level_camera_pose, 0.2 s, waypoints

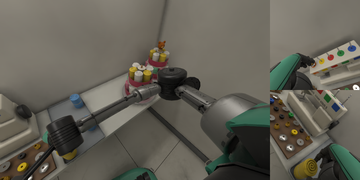R -236 428 115, 1 100 0, -90 1 43, 24, tips 15 19 124, 15 73 126, 6 43 74, -10 40 66, -21 39 60. L -502 172 17, 0 100 1, 81 1 -58, 96, tips 15 12 123, 21 -106 124, 4 -106 125, -13 -107 122, -28 -104 102. Base. Head -24 39. Camera 512, 4 72 70, 100 -5 0
R441607279501600500410501543024t500500500i500500500m500500500r500500500l500500500 L375543254500600501581501442096t500500500i500500500m500500500r500500500l500500500 B500500500 E500500

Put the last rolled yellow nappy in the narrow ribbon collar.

R441607279501600500409501543008t500505499i500497499m500500497r500500497l500500497
